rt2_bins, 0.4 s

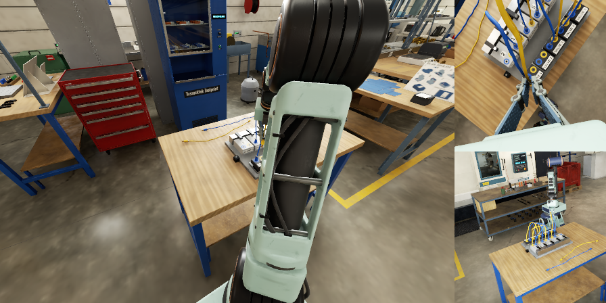R 458 -352 225, 23 -21 -95, -68 -74 0, 9. Base. Head -29 40. Camera -6 93 659, 67 -38 -64, -49 -87 0

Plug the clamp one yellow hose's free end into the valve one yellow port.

0 131 102 82 101 98 206 255 128 128 128 128 128
